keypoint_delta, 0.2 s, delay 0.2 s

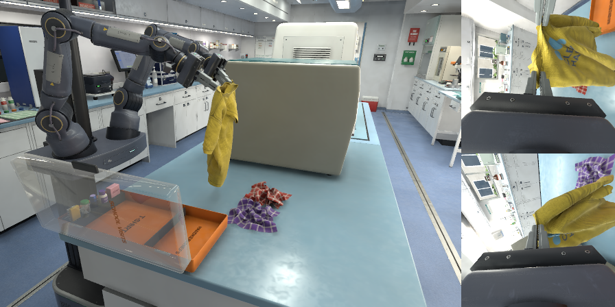R -56 123 1011, 84 52 -17, -48 85 20, 2. L -11 124 1119, 55 48 -69, -49 85 20, 7. Base. Camera 579, 1 34 94, 100 -2 0

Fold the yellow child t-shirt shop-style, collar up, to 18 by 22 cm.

R559509490504492499501500500 L560508490501501501505492500 B500500500
